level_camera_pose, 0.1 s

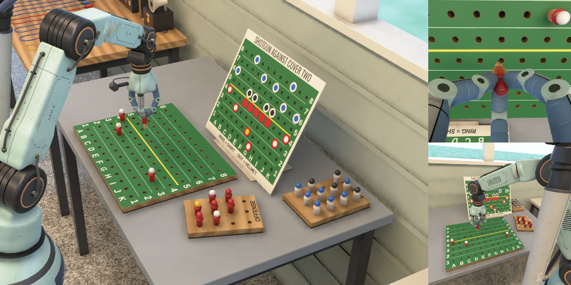R -209 958 1636, -1 100 2, 4 -2 100, 9, tips 0 -11 145, 11 7 146, -12 6 145. Base. Camera 1092, 0 55 84, 100 -1 0
R448740659499600502504498600009t500500500i500500500m500500500 B500500500

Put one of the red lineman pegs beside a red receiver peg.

R441740666499600503504497600009t500517490i475485481m525488482
